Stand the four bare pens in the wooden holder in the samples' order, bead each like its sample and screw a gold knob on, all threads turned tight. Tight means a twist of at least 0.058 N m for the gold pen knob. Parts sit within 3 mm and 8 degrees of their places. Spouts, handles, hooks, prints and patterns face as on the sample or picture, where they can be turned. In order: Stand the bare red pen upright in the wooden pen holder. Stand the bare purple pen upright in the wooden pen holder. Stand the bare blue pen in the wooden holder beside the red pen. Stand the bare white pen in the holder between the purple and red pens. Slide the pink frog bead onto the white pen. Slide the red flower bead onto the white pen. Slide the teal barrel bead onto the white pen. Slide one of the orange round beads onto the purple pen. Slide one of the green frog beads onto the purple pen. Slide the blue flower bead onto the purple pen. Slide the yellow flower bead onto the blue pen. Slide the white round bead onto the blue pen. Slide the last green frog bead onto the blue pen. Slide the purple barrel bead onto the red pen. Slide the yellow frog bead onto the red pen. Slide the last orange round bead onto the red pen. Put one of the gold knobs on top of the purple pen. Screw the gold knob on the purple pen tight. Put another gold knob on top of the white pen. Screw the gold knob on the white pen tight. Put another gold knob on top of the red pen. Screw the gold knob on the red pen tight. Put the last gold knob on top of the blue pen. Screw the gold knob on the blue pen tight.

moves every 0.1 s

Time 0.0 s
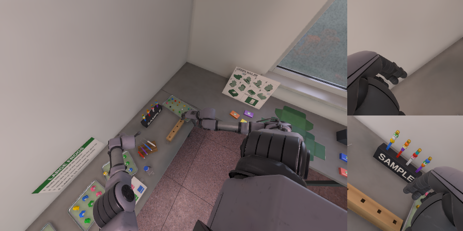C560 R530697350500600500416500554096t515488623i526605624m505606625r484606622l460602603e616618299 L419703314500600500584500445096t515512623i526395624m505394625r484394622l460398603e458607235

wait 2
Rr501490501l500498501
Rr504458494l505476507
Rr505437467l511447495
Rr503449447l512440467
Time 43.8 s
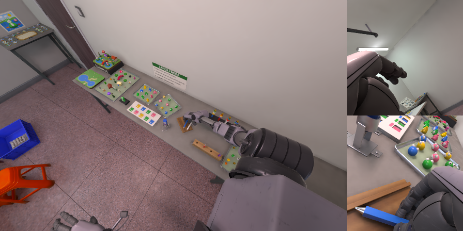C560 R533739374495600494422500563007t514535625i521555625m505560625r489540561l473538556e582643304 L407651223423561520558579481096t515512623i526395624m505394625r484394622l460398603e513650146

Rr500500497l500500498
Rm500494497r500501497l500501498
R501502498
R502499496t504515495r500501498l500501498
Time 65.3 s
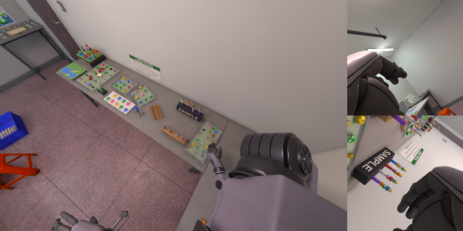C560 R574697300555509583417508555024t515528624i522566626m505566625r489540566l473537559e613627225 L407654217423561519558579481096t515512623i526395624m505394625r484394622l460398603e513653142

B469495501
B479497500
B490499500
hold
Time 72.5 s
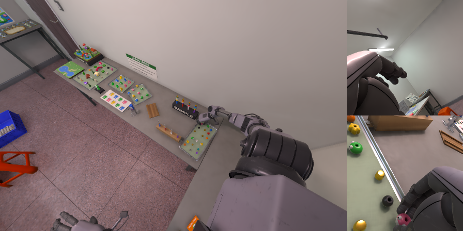C560 R563734360511599498402511514016t515532624i522562625m505564625r488542556l472539551e597628305 L405649216423561520558579481096t515512623i526395624m505394625r484394622l460398603e512648140

R464477487500515501500l500501500
R462476486500518501500
R461476485500519502500t501509498i500496499m500494498
R460475486501519502500t501510497i500495499
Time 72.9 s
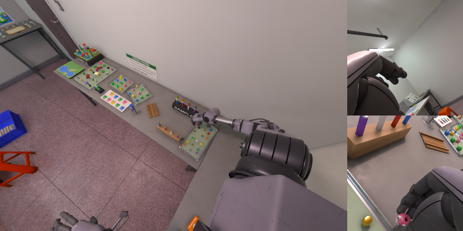C560 R547724354509600496408510538016t515532624i522562625m505564625r488543556l472540551e607627298 L405649216423561520558579481096t515512623i526395624m505394625r484394622l460398603e512648140

R460474487500519502500l500500499
R462476487500518502500i500495498
R462476487500519501500
R462476486500519501500
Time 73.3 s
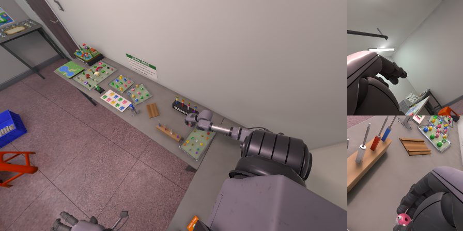C560 R531714348506600494421508561015t515533624i522562625m505564625r488543556l472540551e606632289 L405649216423561520558579481096t515512623i526395624m505394625r484394622l460398603e512648140

R462476487500519501500
R462478488500518501500
R461478487499518501500
R459479485499518501500
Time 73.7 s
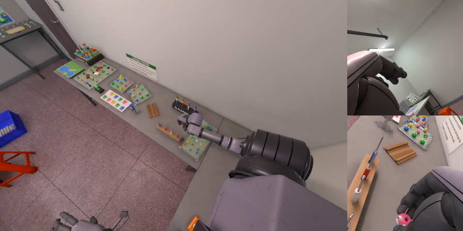C560 R515704343502600492440507580015t515533624i522562625m505564625r488543556l472540550e595642279 L405649216423561520558579481096t515512623i526395624m505394625r484394622l460398603e512648140

R461482486499518501500
R462486486499517501500
R464489487499515501500
R471494490500512500500
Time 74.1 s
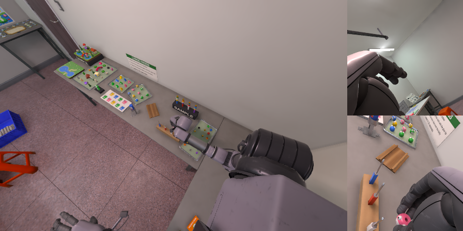C560 R499698337498600491460508591015t515533624i522562625m505564625r488543556l472540550e574652267 L405649216423561520558579481096t515512623i526395624m505394625r484394622l460398603e512648140

R481498494500508500500t500506498i500497499m500495498
R492500497
Rl500500501
R500500500t501507498
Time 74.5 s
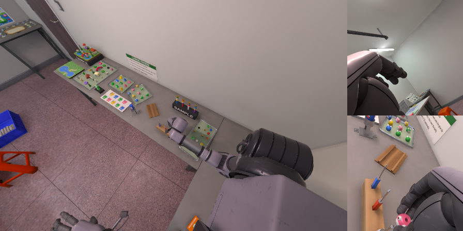C560 R496698336498600491465508593016t514532624i522562625m505564625r488543556l472540551e567653263 L405649216423561520558579481096t515512623i526395624m505394625r484394622l460398603e512648140

R500500500500500500500
hold
R500501499
R499503498501500500500
